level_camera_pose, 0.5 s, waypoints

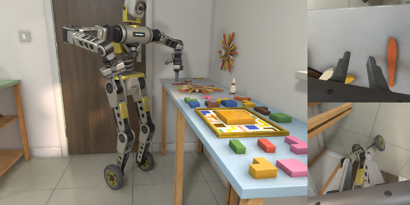R -180 205 1098, 21 92 34, -82 35 -45, 28. L 185 264 1704, 0 100 0, 20 0 98, 32. Base. Camera 1145, 0 26 97, 100 0 0
R455551524521592534418535455028 L546566676500600500520500598032 B500500500

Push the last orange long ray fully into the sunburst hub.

R455551525 L546568694500600500488500599032
